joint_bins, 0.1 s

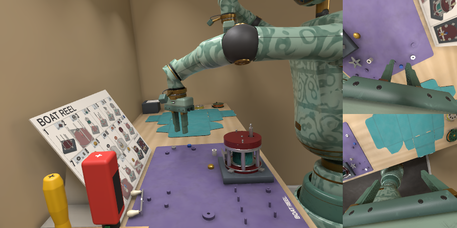R joints 143 52 -97 112 -104 133 -166, 391 -238 371, 0 0 -100, 0 -100 0, 110. L joints 108 19 -110 71 130 -91 129, 590 122 100, -1 0 -100, 79 -61 -1, 31. Torso joints 267. Base. Camera 446 907 358, 21 -95 -24, -98 -19 -10

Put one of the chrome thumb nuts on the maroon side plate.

128 128 128 128 128 128 128 255 120 117 130 107 126 129 118 71 128 128 128 128
